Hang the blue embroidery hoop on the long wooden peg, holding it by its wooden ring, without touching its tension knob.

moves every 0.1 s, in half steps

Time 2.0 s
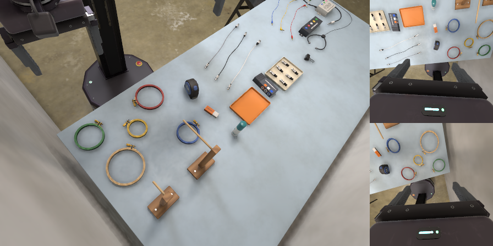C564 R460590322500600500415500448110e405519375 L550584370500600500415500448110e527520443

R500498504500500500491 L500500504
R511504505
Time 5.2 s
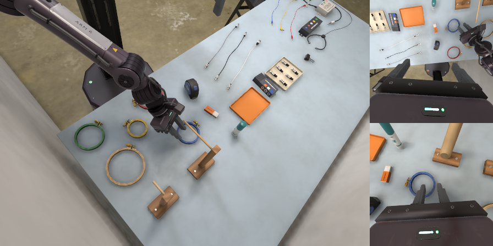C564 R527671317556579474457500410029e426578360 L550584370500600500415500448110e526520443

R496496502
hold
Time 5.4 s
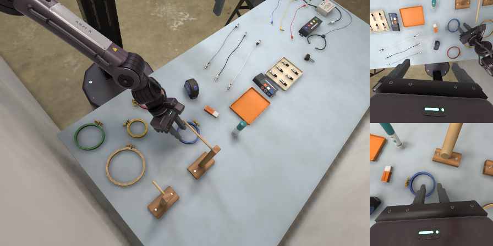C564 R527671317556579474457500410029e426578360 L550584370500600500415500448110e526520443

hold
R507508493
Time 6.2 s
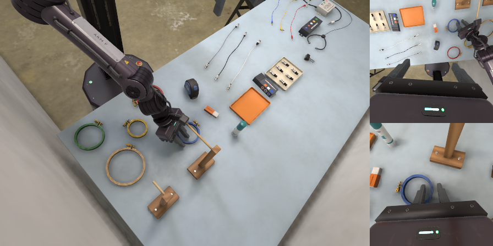C564 R531680312556579474457500410029e435588366 L551584370500600500415500448110e526520443

R495502504
hold
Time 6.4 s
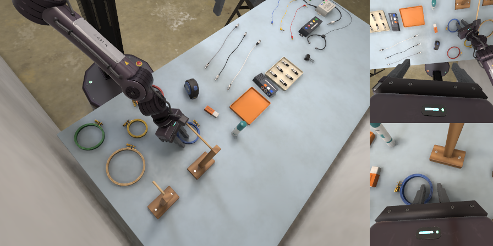C564 R531681312556579474457500410029e435588366 L550584370500600500415500448110e526520443

R496498502500500500470
hold
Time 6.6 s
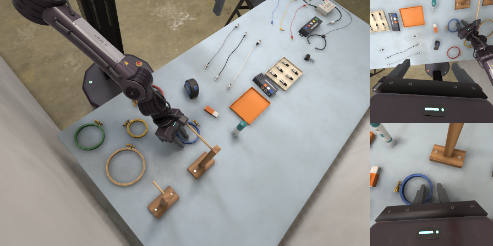C564 R531681312556579474457500410029e435588366 L550584370500600500415500448110e526520443

hold
hold
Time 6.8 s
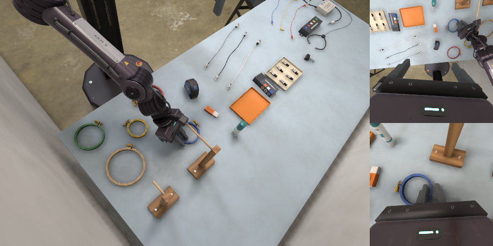C564 R531681312556579474457500409013e435588366 L550584370500600500415500448110e526520443

hold
hold
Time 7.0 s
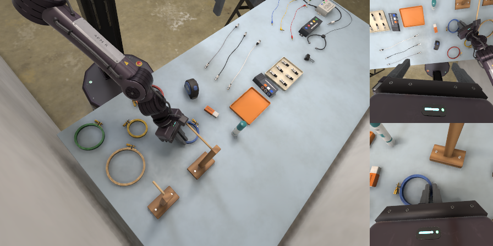C564 R531681312556579474457500410006e435588366 L550584370500600500415500448110e526520443

hold
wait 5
R488478511
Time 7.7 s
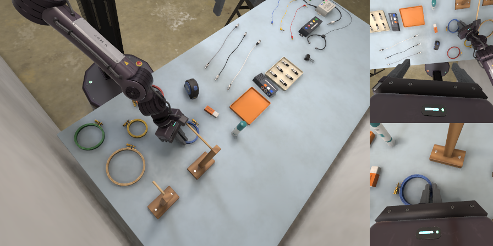C564 R531681312556579474457500410006e435588366 L550584370500600500415500448110e526520443

R479458517494496501500
R474440521483482504500e464440472
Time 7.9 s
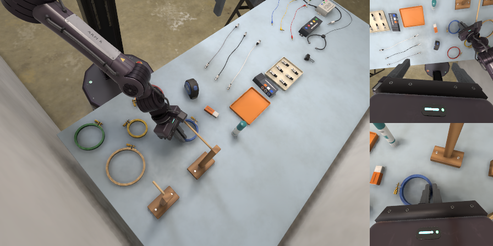C564 R529676314556579473458498409006e430584362 L551584370500600500415500448110e526520443

R473430528471470508500e460436474
R477430525462460511500e456454479
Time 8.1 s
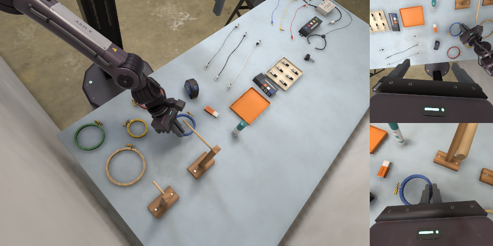C564 R526669317557577471469487406006e425575359 L550584370500600500415500448110e527520443

R483438522456454512500e462466485
R487442520454454513500e469470489
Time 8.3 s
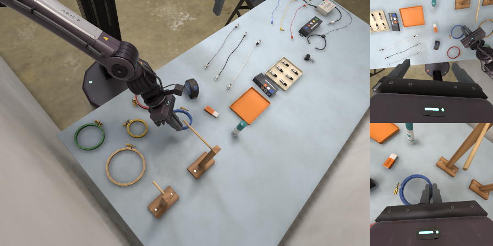C564 R524662319558575469487470405006e419571357 L550584370500600500415500448110e527520443

R486444522452456515500
R488446523452456515500e481462497
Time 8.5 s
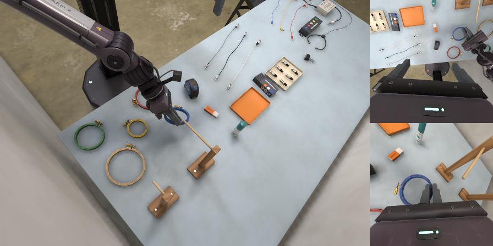C564 R523656321560572465505453412006e416566356 L550584370500600500415500448110e527520443

R488448523451456516500e481472497
R486454525450458518500e478480498
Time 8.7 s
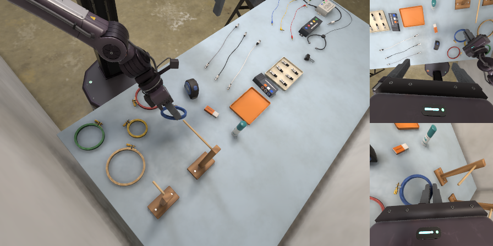C564 R522651323561570463519442421006e413562356 L550584370500600500415500448110e527520443

R489456524450458518500e486478500
R493462522449458520500e490482501
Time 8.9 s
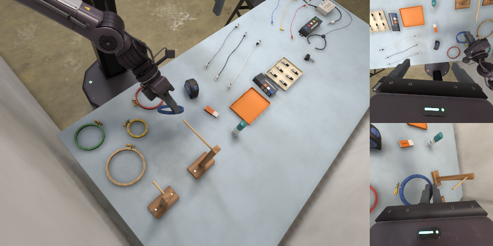C564 R520645326563566459539428443006e411559356 L550584370500600500415500448110e526520443

R493466519448460521500e488490500
R495470518448462521500e493494500
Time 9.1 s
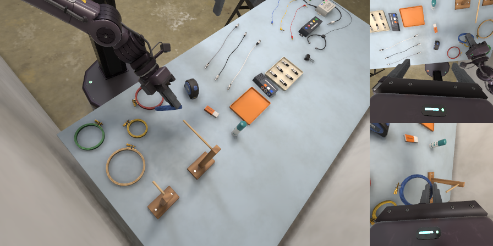C564 R520642328564563456552422465006e409558356 L550584370500600500415500448110e526520443

R497476515447462523500e498502499
R503482509446464525500e503504499
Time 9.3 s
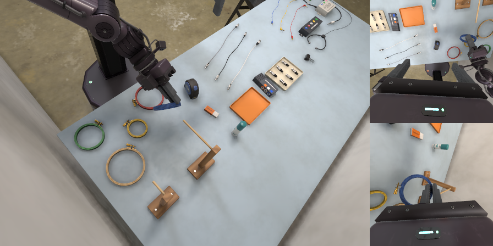C564 R519639330565560454560422483006e408557356 L550584370500600500415500448110e526521443

R507488504448464526500e512504500
R514494497449466524500e516510501
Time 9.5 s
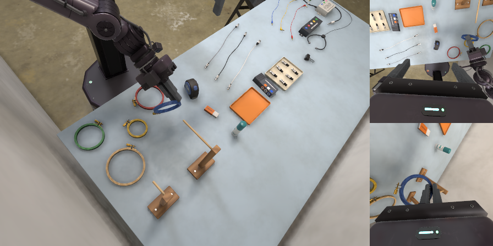C564 R520638330566557451569428508006e408557356 L550584370500600500415500448110e527520443

R520496487453470522500e519516500
R523498479469480515500e517522499
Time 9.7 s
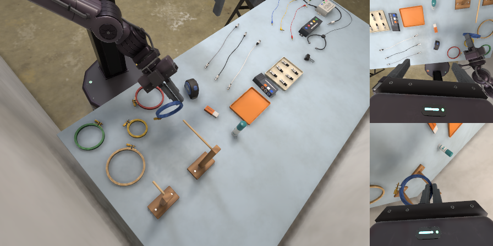C564 R522638329567553448573441534006e410559356 L550584370500600500415500448110e526520443

R524498477485492509500
R513498487493498503500
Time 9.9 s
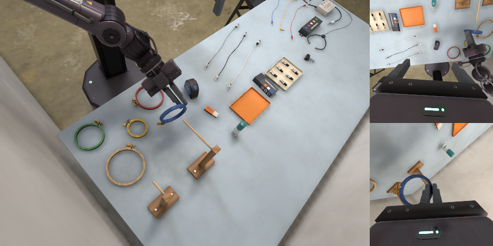C564 R525638326567552447574446540006e412560356 L550584370500600500415500448110e526521443

hold
hold
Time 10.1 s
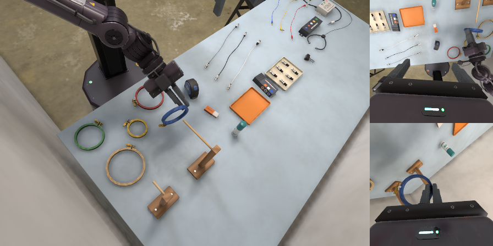C564 R526637325567552447574447541006e413560356 L551584370500600500415500448110e526520443

hold
R513500487500498500500
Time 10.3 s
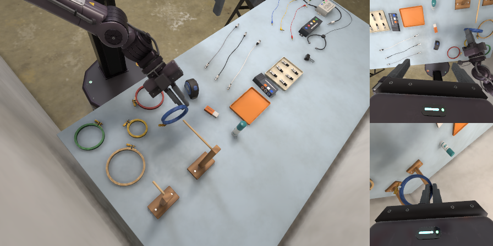C564 R526637325567552447574446541006e412560356 L550584370500600500415500448110e526520443

R531500470498496499500
R544500457497496498500
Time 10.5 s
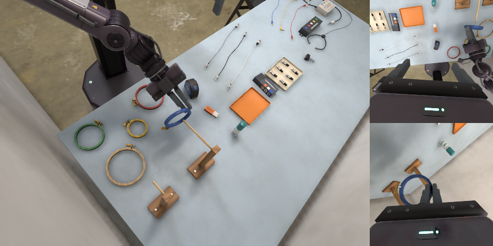C564 R529638322568552448573446542006e415562357 L550584370500600500415500448110e526520443

R550500452497496498500
R552502453
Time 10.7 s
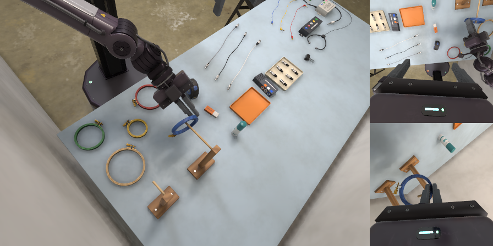C564 R533638317569551448572447544006e420564358 L550584370500600500415500448110e526520443

R548504462
R538508482
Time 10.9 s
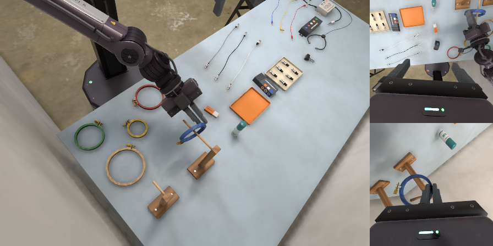C564 R541639311569550449572446544006e425567359 L550584370500600500415500448110e526520443

R524512499500500500500
R509508504
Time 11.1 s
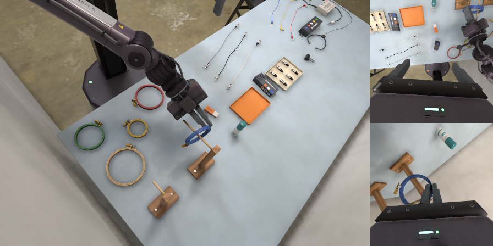C564 R544640311569551449572446545006e428569360 L551584370500600500415500448110e527520443

hold
hold
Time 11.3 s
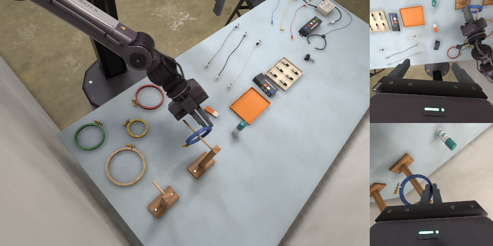C564 R544641311569551449572446544006e429570361 L550584370500600500415500448110e527520443

hold
R498498503500500500519
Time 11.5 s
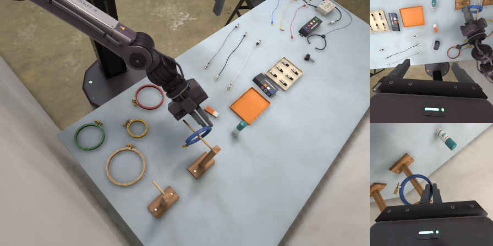C564 R544641311569551449572446544006e429570361 L550584370500600500415500448110e527520443

hold
hold
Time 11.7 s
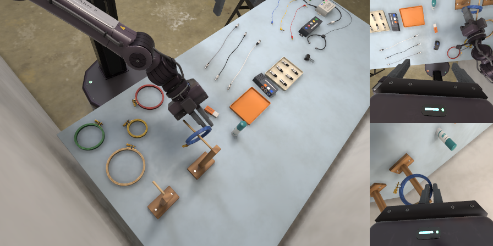C564 R544641311569551449572446544008e429570361 L550584370500600500415500448110e526520443

hold
hold
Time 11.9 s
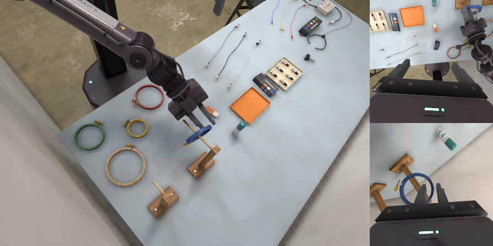C564 R544641311569551449572446544025e429570361 L550584370500600500415500448110e526520443

hold
R496496502
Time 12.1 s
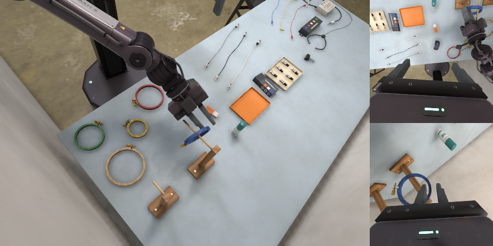C564 R544641311569551449572446544025e429570361 L550584370500600500415500448110e526520443

R486488510
R471480522e479478491
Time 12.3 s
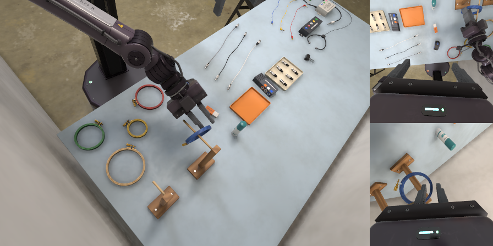C564 R543639312569551449572446544025e427569360 L551584370500600500415500448110e526520443

R456474536e460466488
R443470544500500500519e452464486
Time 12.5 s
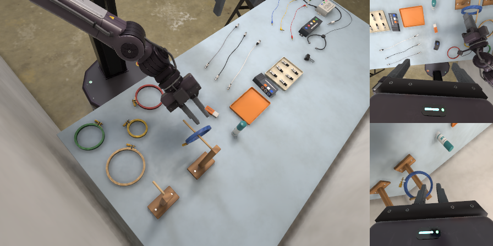C564 R537637317569550449572446544025e423565359 L551584370500600500415500448110e526520443

R439472551
R441476550500500500530
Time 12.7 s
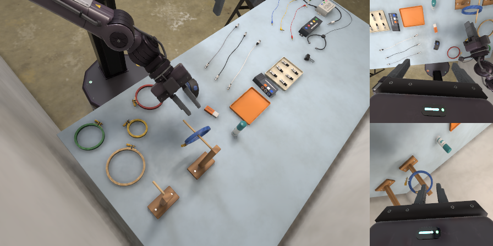C564 R530634322569550449572446544032e416560357 L550584370500600500415500448110e527520443

R455482540
R471488526
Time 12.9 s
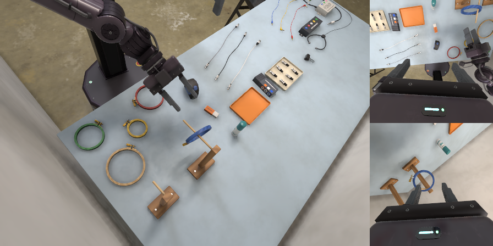C564 R526632326569550449572446544055e411558356 L550584370500600500415500448110e527520443

R486494515
hold
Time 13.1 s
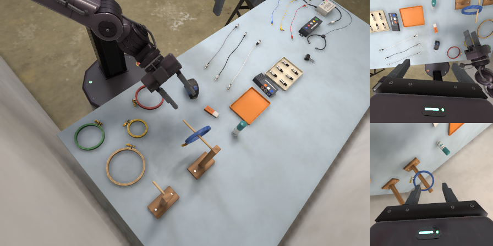C564 R525632327569551449572446544055e409558356 L550584370500600500415500448110e526520443

hold
hold
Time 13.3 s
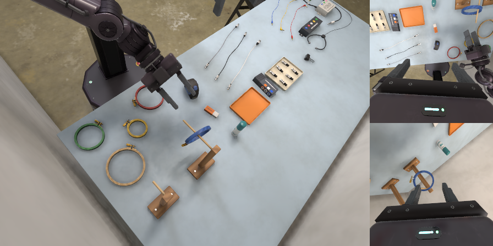C564 R525632327569551449572446544055e409557356 L550584370500600500415500448110e526520443

hold
hold
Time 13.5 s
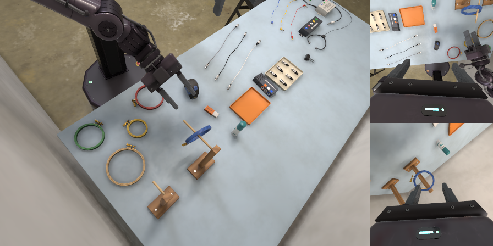C564 R525632327569551449572446544055e409557356 L550584370500600500415500448110e527520443

hold
hold
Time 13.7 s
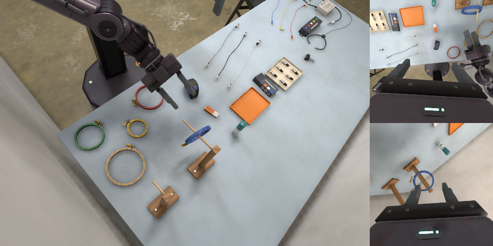C564 R525632327569551449572446544055e409557356 L550584370500600500415500448110e527520443

hold
hold
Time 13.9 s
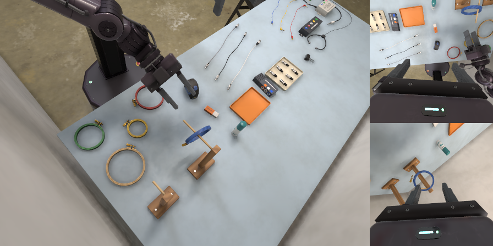C564 R525632327569551449572446544055e409557356 L550584370500600500415500448110e527520443

hold
hold
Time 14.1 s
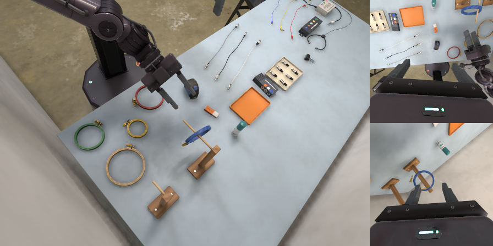C564 R525632327569551449572446544055e409557356 L550584370500600500415500448110e527520443

hold
hold
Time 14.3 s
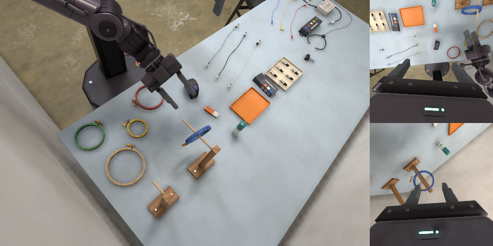C564 R525632327569551449572446544055e409557356 L550584370500600500415500448110e527520443

hold
hold
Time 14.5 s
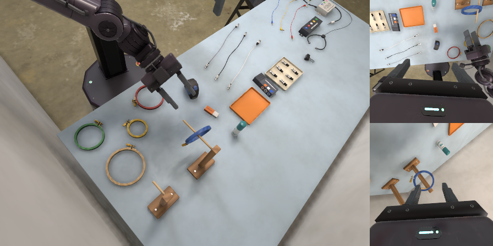C564 R525632327569551449572446544055e409557356 L550584370500600500415500448110e527520443

hold
hold
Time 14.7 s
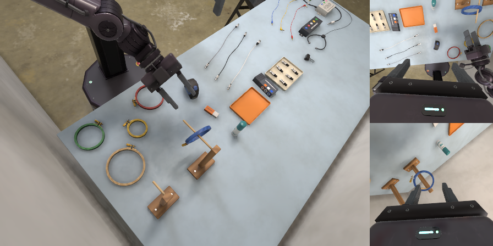C564 R525632327569551449572446544055e409557356 L550584370500600500415500448110e527520443

hold
hold
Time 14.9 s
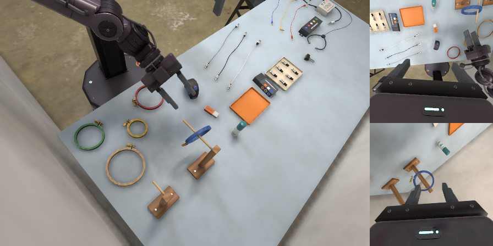C564 R525632327569551449572446544055e409557356 L550584370500600500415500448110e527520443

done
